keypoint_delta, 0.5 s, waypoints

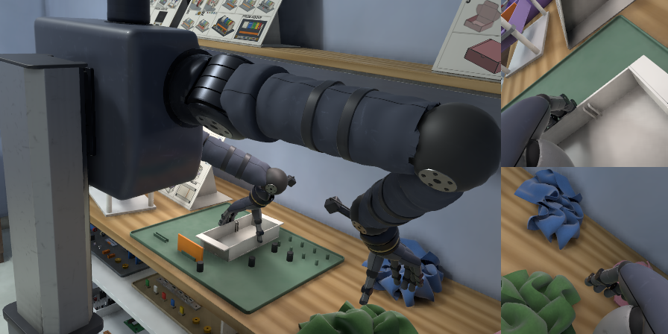R 302 501 805, 0 100 0, 78 0 62, 96, tips 15 -12 123, 21 106 124, 4 106 125, -13 107 122, -28 104 102. L 29 617 1255, 0 100 0, 74 0 -67, 96, tips 16 13 122, 21 -111 120, 4 -109 125, -13 -110 121, -28 -105 102. Base. Camera 653, 2 31 95, 100 -8 0

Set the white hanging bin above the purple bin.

R501499500 L500420500481500489519500511t496473503i500515505m500516502r501508502l501500500 B500500500
